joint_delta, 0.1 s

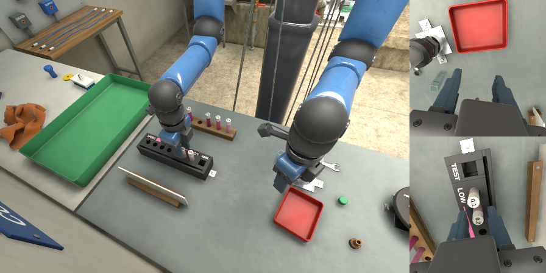R joints -12 9 89 0 -98 -83, 485 -132 93, 0 0 -100, 100 8 0, 32. L joints -5 5 103 0 -108 72, 459 183 141, 0 0 -100, 92 -39 0, 50. Torso joints 815. Base. Camera 732 153 624, -48 -37 -79, -51 86 -9

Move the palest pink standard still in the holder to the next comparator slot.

R489488568500444511500 L500499501500500500500 B500500500
